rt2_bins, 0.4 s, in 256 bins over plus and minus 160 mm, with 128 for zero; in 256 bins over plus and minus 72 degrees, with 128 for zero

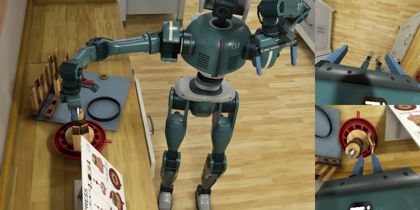R 440 -574 1174, 1 0 -100, 95 31 1, 24. L 459 126 1472, 18 29 -94, 20 -95 -26, 110. Base. Camera 1539 -312 2239, -74 4 -67, -1 100 7

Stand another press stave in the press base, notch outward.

0 77 69 117 129 128 69 199 128 128 128 128 128 128 0 128 128 128
